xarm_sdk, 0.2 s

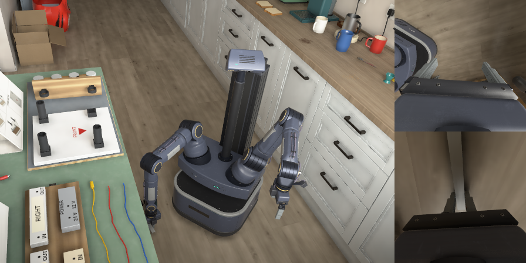R 394 -228 23, 0 0 -100, -90 45 0, 21. L 355 417 636, 0 0 -100, 87 50 0, 110. Base. Camera 1496 555 1879, -70 -35 -63, -51 86 9
right.set_servo_cartesian([394.1, -228.1, 22.6, 179.9, -0.1, -116.5])
right.set_gripper_position(160)
left.set_servo_cartesian([354.6, 416.6, 636.4, -180.0, 0.2, 119.9])
left.set_gripper_position(850)
base.move(0.0, 0.0, 0.0)

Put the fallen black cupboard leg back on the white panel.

right.set_servo_cartesian([399.9, -230.9, 60.1, 179.9, -0.2, -116.5])
right.set_gripper_position(1)
left.set_servo_cartesian([354.6, 416.5, 636.4, -180.0, 0.2, 119.9])
